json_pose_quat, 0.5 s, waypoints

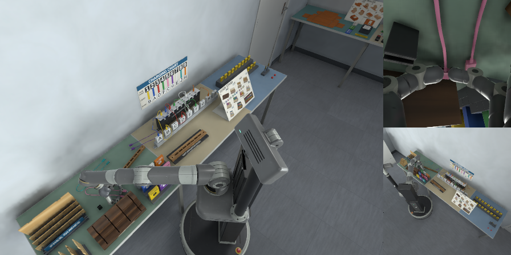R 679 7 17, -48 -2 -88, -16 -98 11, 5, tips 0 -17 158, 30 107 171, 0 11 160, -30 104 172. Base. Camera 154 574 1442, 5 -64 -76, -100 -7 0
{"arm": {"position": [0.679, 0.007, 0.017], "rotation": [0.035, 0.964, -0.094, -0.247], "gripper": 0.005, "thumb": [0.000, -0.017, 0.158], "index": [0.030, 0.107, 0.171], "middle": [0.000, 0.011, 0.160], "ring": [-0.030, 0.104, 0.172]}, "base": [0.000, 0.000, 0.000]}

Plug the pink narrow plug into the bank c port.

{"arm": {"position": [0.677, 0.005, 0.158], "rotation": [0.030, 0.978, -0.051, -0.199], "gripper": 0.000, "thumb": [0.000, -0.009, 0.153], "index": [0.030, 0.108, 0.171], "middle": [0.000, -0.002, 0.153], "ring": [-0.030, 0.095, 0.177]}}
